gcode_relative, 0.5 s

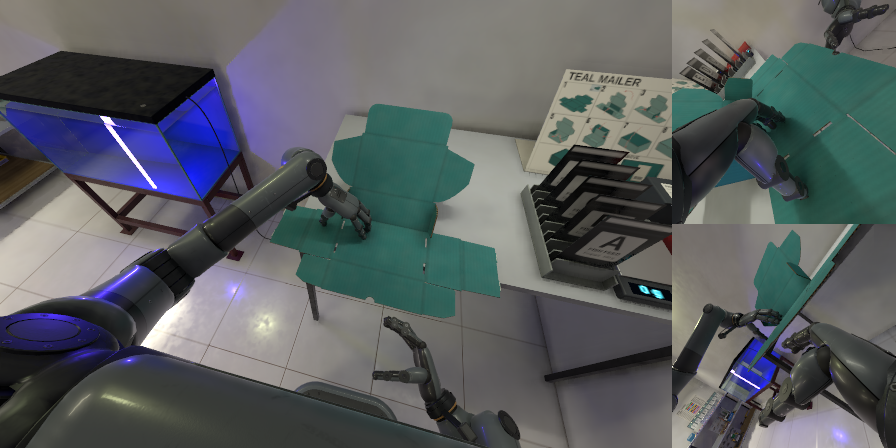R 277 -57 749, 11 99 7, 99 -12 1, 96, tips 17 -13 122, 29 102 125, 6 106 125, -18 107 121. L 543 96 797, 7 -3 -100, 7 100 -2, 96, tips 17 10 122, 29 -106 123, 6 -107 125, -18 -107 121. Base. Camera 119 18 1368, 60 14 -79, 23 -97 0

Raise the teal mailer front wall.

T1 G91 G1 X33.8 Y19.7 Z36.7 A-9.2 B4.2 C4.3 S96.0
